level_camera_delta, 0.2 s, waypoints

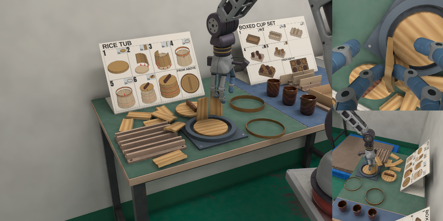R 179 434 1015, 4 100 8, -49 9 -87, 63, tips 18 -39 147, 18 39 147, -18 10 146, -18 -10 147. Camera 562, -2 44 90, 100 5 0

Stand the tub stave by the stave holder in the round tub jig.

R498508502501492499501t500500500i500500500m500487494r500514494
